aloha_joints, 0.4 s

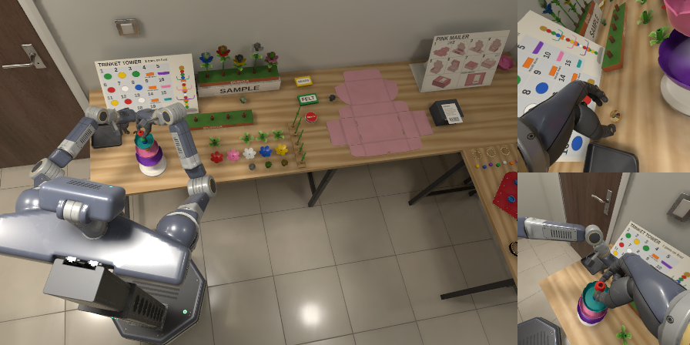R joints 0 57 -27 78 58 -94 4, 503 65 301, -32 27 -91, 65 76 0, 10, tips 16 27 125, 16 60 126, 7 43 68, -10 41 60, -22 40 54. L joints 34 54 -65 56 66 -54 -32, 633 183 68, 0 0 -100, -76 65 0, 48, tips 15 -15 125, 23 -79 126, 6 -78 125, -10 -40 66, -21 -39 59. Torso joints 591. Base. Camera -198 -405 1685, 41 -1 -91, 17 -98 8
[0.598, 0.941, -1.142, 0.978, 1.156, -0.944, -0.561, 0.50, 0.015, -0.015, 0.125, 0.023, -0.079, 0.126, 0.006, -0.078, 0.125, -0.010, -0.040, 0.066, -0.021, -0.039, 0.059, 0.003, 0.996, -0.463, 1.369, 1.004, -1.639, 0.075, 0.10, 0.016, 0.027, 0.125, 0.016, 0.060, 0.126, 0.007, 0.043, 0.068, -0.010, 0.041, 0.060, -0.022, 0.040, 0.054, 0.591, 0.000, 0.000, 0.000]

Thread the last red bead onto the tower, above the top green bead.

[0.598, 0.941, -1.142, 0.977, 1.156, -0.944, -0.562, 0.51, 0.015, -0.015, 0.125, 0.023, -0.078, 0.126, 0.006, -0.078, 0.125, -0.010, -0.040, 0.066, -0.021, -0.039, 0.059, 0.008, 0.944, -0.475, 1.371, 0.985, -1.603, 0.043, 0.00, 0.016, 0.035, 0.124, 0.017, 0.053, 0.124, 0.007, 0.044, 0.068, -0.010, 0.041, 0.060, -0.021, 0.040, 0.054, 0.591, 0.000, 0.000, 0.000]
